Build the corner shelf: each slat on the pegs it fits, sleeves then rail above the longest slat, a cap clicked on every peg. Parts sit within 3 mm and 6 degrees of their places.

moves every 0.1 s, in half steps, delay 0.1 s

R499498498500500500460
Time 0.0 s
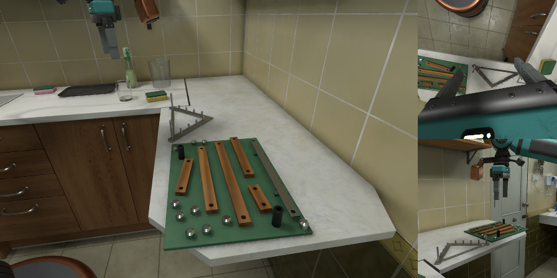C529 R430526417500600500448500585110

R512498489500498500460
R532498473500494500460
R560498453500486500460
R582498436500478500466
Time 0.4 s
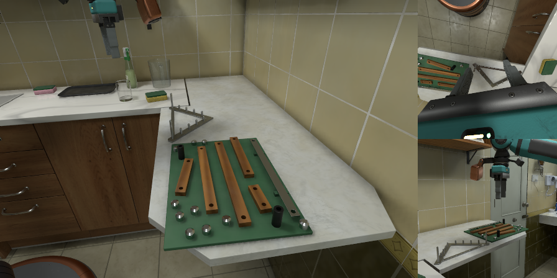C529 R435526413500600500445500584046

R600498423500472500500
R608498417500468500500
R611498415500466500500
R611498415499466498500
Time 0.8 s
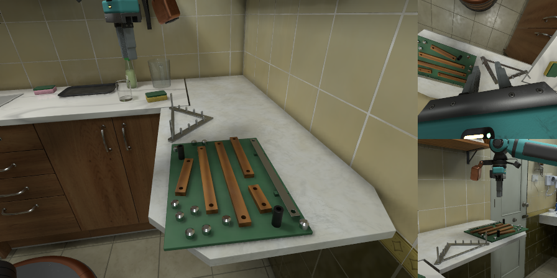C529 R452526401499600500432499573032

R609498416499466498500
R612498416499468498500
R612498416499468498500
R612498416499466498500
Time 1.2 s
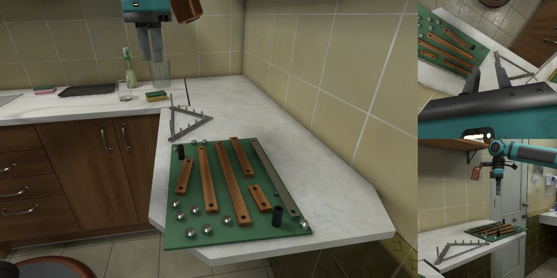C529 R471526387499600500419499559032

R611498415499466498500
R611498415499466498500
R609498416500466500500
R611498417500466500500
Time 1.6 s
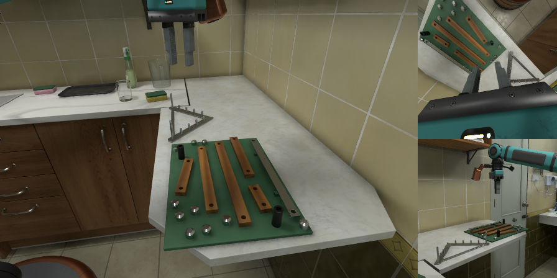C529 R489526373500600500409499542032

R609510419499468498500
R604526422499468498500
R582556436499468498500
R552590459499466498500
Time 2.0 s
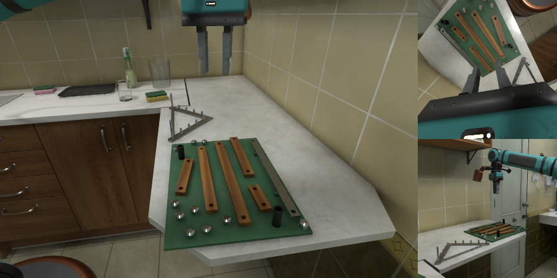C529 R507530360499600501403499524032

R523616480499466498500
R505630494499466498500
R499634498500468500500
R497634500500468500500
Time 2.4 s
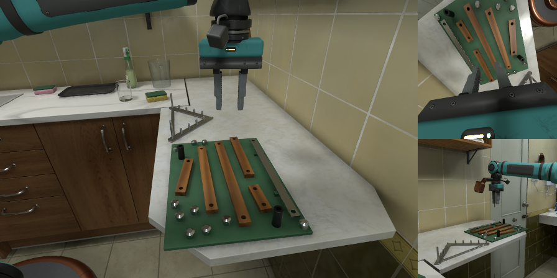C529 R510551357500600500400500504032

R496622501500470500500
R496604501502474499500
R496572501502482499500
R497540500
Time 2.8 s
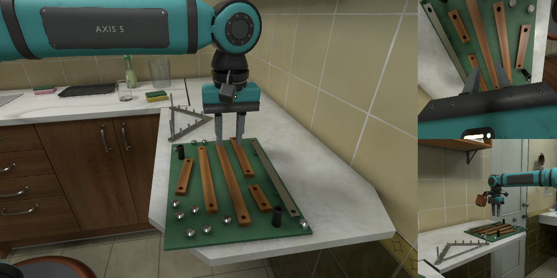C529 R510569357499600500401500489032

R498514501
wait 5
R496496501
R496494501
hold
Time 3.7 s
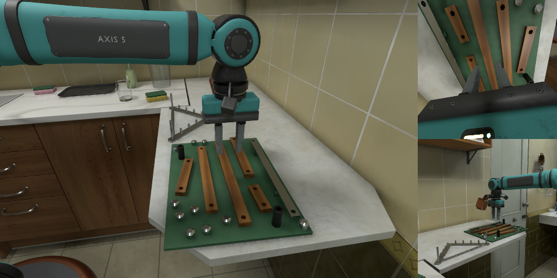C529 R510571357500600501401500488032

R496496501
hold
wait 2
R498524501499498498500
R501552502
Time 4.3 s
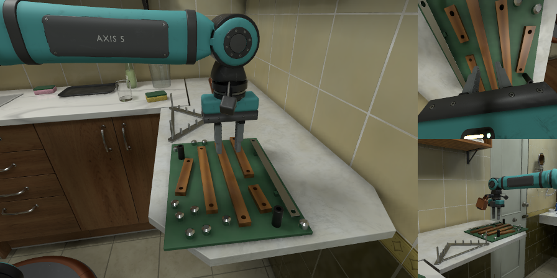C529 R510571358500600501401500488032

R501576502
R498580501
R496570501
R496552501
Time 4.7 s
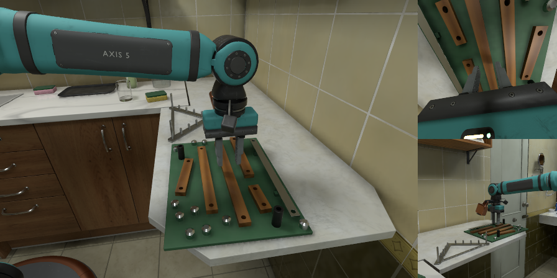C529 R510583358500600500401500487032

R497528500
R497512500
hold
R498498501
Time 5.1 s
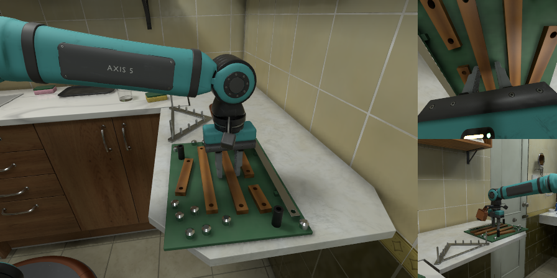C529 R510589358500600500401500487032

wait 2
R498474501
R497450502
R497418510
R496404518
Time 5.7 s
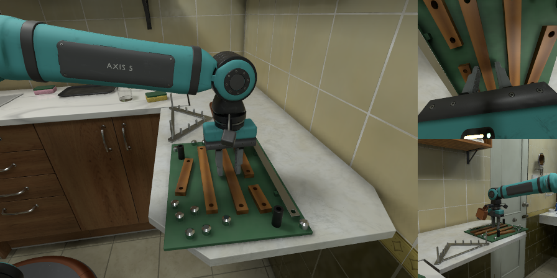C529 R510584358500600500401500487032

R496418535500502500500
R498444547
R497472540
hold
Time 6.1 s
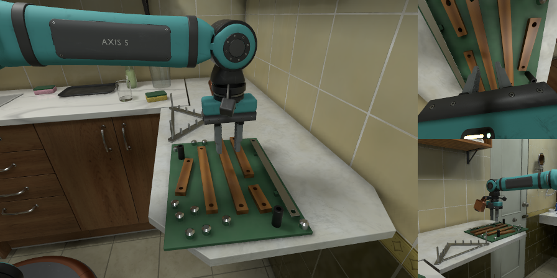C529 R510572363500600500401500487032

hold
hold
hold
R498524501
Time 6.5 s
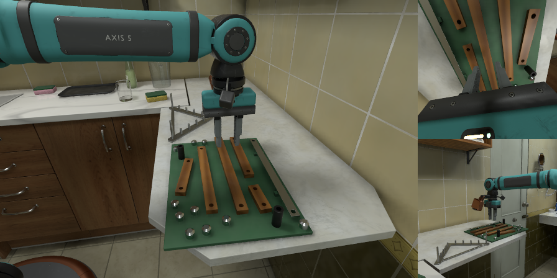C529 R510571365500600500401500488032

R499550498
R499574498
R497578500
R497566500
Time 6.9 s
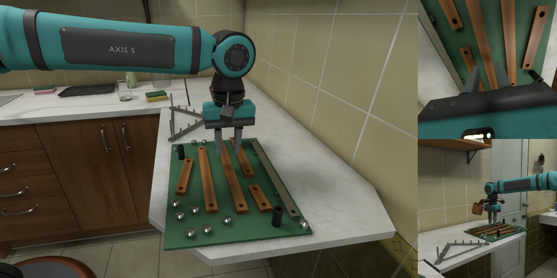C529 R510582365500600500401500488032

R497550500500500500500
R497530500
hold
hold
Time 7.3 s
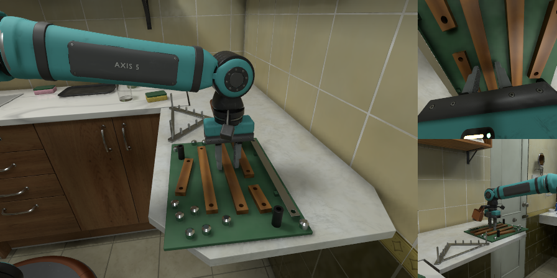C529 R510588365500600500401500488032

hold
hold
R497496500500500500467
hold
hold
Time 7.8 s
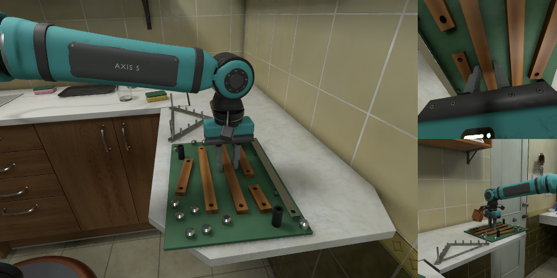C529 R510588365500600500401500488023

hold
R498484501
R498458501
R495424506
R490394513
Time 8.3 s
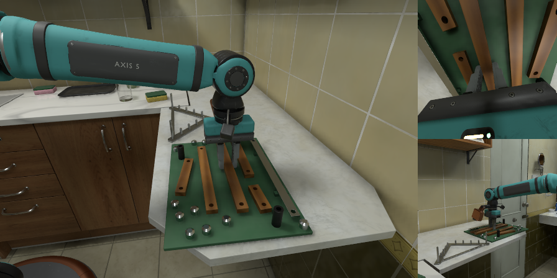C529 R510585365500600500401500488022

R476392535
R457414567
R441446594500498500500
R429474613
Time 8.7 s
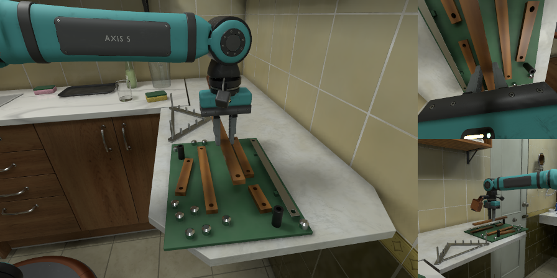C529 R506569372500600500401500488022

R425488621
R424494622
R424496622
R424498622
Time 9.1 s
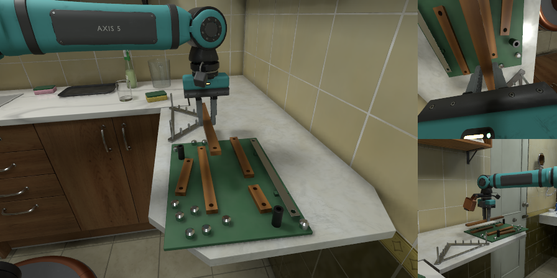C529 R494567392500600500401500487022

R424500622
R424500622
R424498622501498502500
R424498622
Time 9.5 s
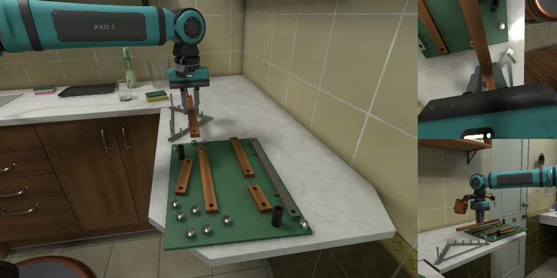C529 R482567412500600500401500487022

R424500622
R425500621
R431502611
R441506594
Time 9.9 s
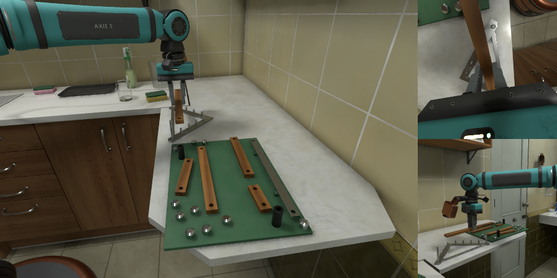C529 R470568432500600499401500486022

R456508568
R476506538
hold
hold
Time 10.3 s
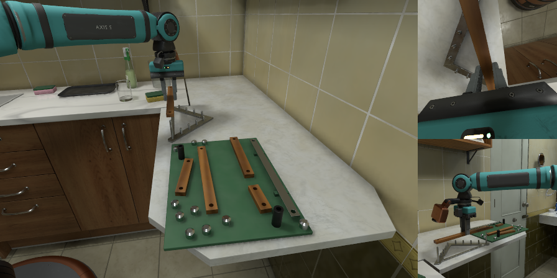C529 R464569443500600500401500486022

hold
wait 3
R499498496
hold
R499498496
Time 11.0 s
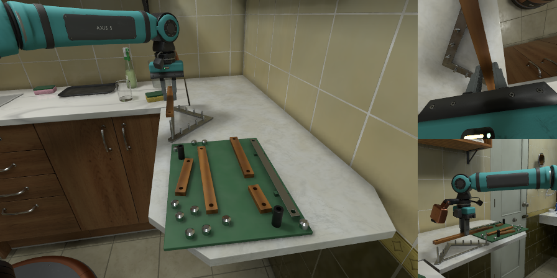C529 R464569443500600500401500486022

hold
hold
R500508497
R498516497
R498524497
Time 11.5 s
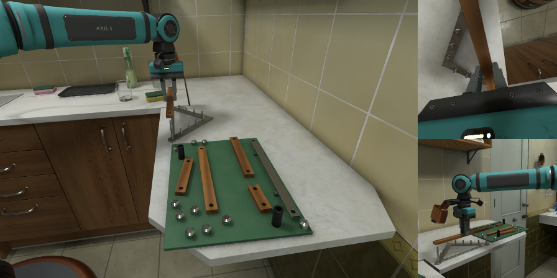C529 R464571443500600500401500486022

R499526498
R499542498
R499558498
R499570498
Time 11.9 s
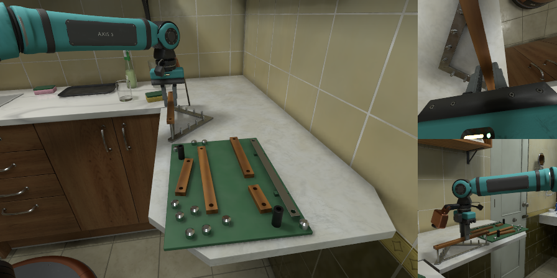C529 R464577443499600500401499486022

R499570498
R500556497
R499538496
hold
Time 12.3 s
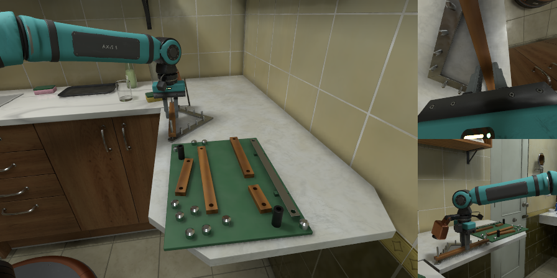C529 R464588443499600500401499486022

R499506498
R499500498
hold
hold
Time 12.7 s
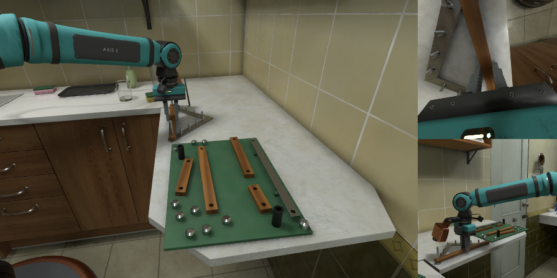C529 R464589443500600500401500486022

hold
R499498498500500500510
hold
hold
hold
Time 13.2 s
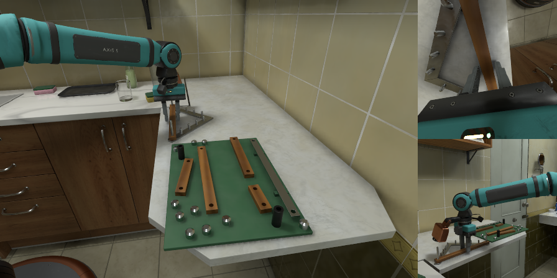C529 R464589443499600500401499486032

R499484498
R500458497
R514442482
R538444451
R564460425
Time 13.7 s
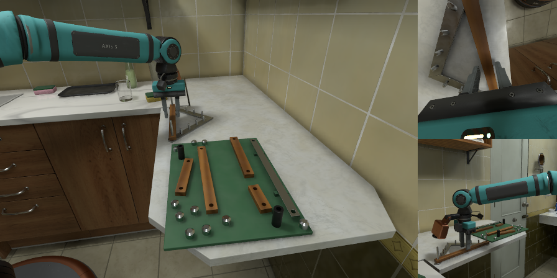C529 R465583442500600500401500486032

R581476405
R588488397
R589494396499502498500
R591498395
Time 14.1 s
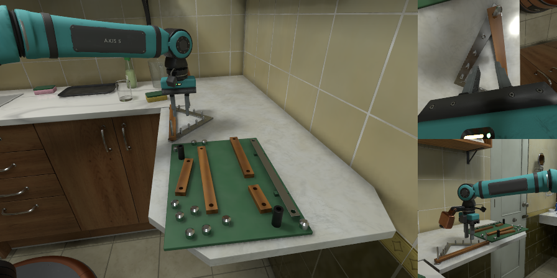C529 R480579425499600500401499486032

R591498395499502498500
R591498395
R590498393
R588498394499502498500
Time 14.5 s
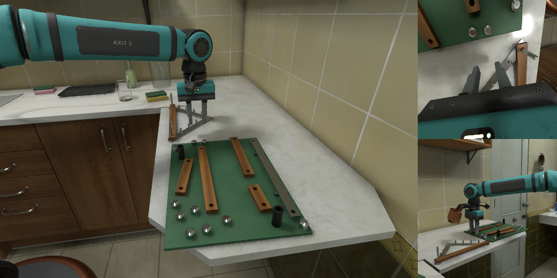C529 R493579410499600500401500487032

R588498394
R589498396
R589498396500502500500
R583498403
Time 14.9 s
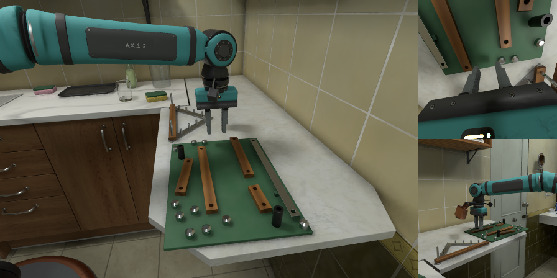C529 R508579392500600500401500488032

R571498417
R550498440
R528496467
R512498486
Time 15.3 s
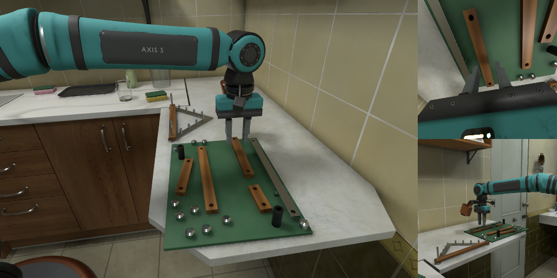C529 R519579379499600501401499489032

hold
hold
hold
hold
hold
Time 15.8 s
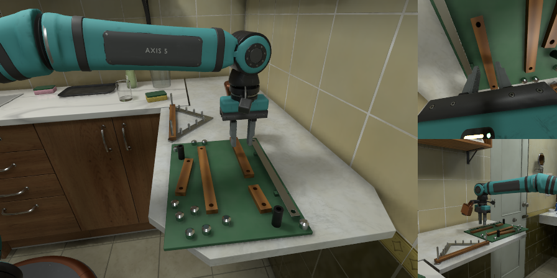C529 R520579378500600501401500489032

R495496504
hold
hold
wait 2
R497512500
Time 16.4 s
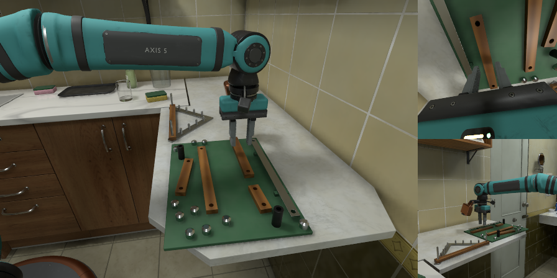C529 R520579379500600501401500489032

R497526500499500498500
R497538500
R498540501
R498534501
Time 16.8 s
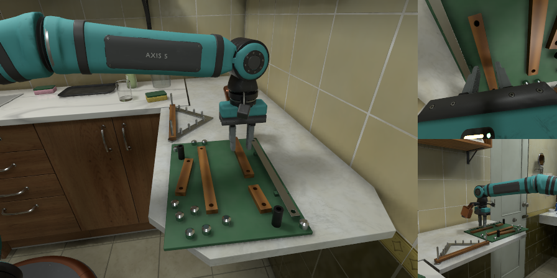C529 R520585379500600500401500489032

R498526501
R496516501
hold
hold
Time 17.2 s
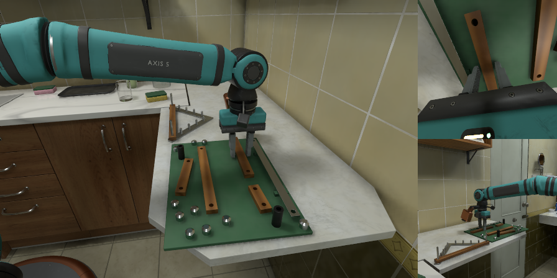C529 R520589379500600500401500489032

hold
R499496498500500500467
hold
hold
hold
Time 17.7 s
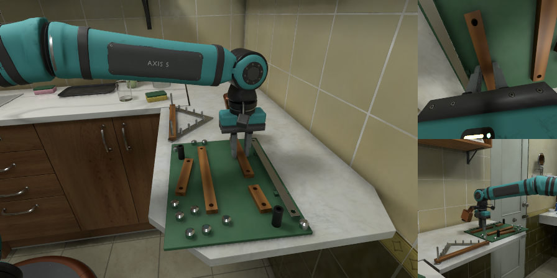C529 R520589379500600500401500489022

R498494501
R498472501
R497444502
R492410506
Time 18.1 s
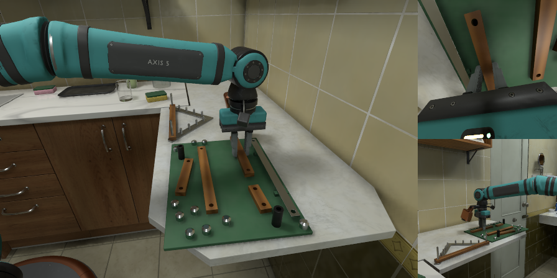C529 R520585379500600500401500489022

R485392516
R469402546
R449428576
R435460601500498500500
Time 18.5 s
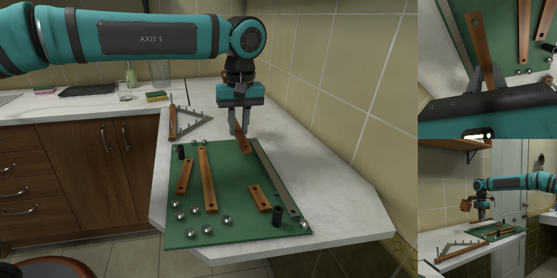C529 R516570385500600500401500489022

R425482611
R423492615
R422496616
R422496616501498502500
